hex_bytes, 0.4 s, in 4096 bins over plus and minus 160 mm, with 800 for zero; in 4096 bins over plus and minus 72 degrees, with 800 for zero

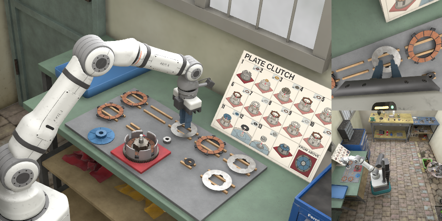R 121 1123 1485, 0 100 0, 52 0 -85, 21. Base. Camera 1176, 3 59 81, 100 -5 0

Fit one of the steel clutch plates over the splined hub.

7FF7F28A68008007E3CE0800800800
